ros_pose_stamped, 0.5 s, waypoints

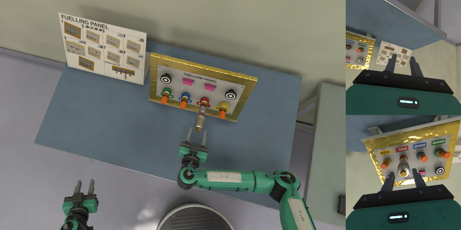R 624 -12 221, 89 -33 -32, 34 94 0, 50. L 456 442 262, 77 1 -64, 0 100 1, 38. Base. Camera 412 110 1324, 26 -2 -97, -9 -100 0
right_pose: {position: {x: 0.6243, y: -0.0125, z: 0.2211}, orientation: {x: 0.143, y: 0.801, z: -0.101, w: 0.573}}
right_gripper: {position: 0.0500}
left_pose: {position: {x: 0.4563, y: 0.4422, z: 0.2618}, orientation: {x: -0.001, y: 0.905, z: 0.003, w: 0.426}}
left_gripper: {position: 0.0376}
base: {forward: 0.0000, left: 0.0000, turn_left: 0.000}

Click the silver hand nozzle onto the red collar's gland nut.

right_pose: {position: {x: 0.5784, y: -0.0717, z: 0.2731}, orientation: {x: 0.126, y: 0.837, z: -0.083, w: 0.525}}
right_gripper: {position: 0.0701}
left_pose: {position: {x: 0.4567, y: 0.4422, z: 0.2618}, orientation: {x: -0.001, y: 0.905, z: 0.004, w: 0.426}}
base: {forward: -0.0001, left: 0.0000, turn_left: 0.000}
